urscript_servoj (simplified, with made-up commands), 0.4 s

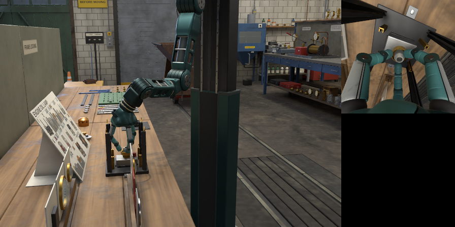R joints -9 11 87 -34 -76 -120, 487 1 83, 0 0 -100, -65 76 0, 29, tips 0 -22 152, 19 11 151, -21 12 152. Torso joints 826. Base. Camera 1306 969 517, -73 -65 -23, -66 75 -1
servoj([-0.1521, 0.1955, 1.5114, -0.5969, -1.3331, -2.1006])
rq_move(205)
set_thumb([0.000, -0.022, 0.152])
set_index([0.019, 0.011, 0.151])
set_middle([-0.021, 0.012, 0.152])
set_torso([0.826])
set_base([0.000, 0.000, 0.0000])

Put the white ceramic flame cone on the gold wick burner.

servoj([-0.1524, 0.1971, 1.5782, -0.5891, -1.3903, -2.1395])
rq_move(178)
set_thumb([0.000, -0.030, 0.152])
set_index([0.032, 0.018, 0.153])
set_middle([-0.026, 0.015, 0.152])
set_base([0.000, 0.000, 0.0001])
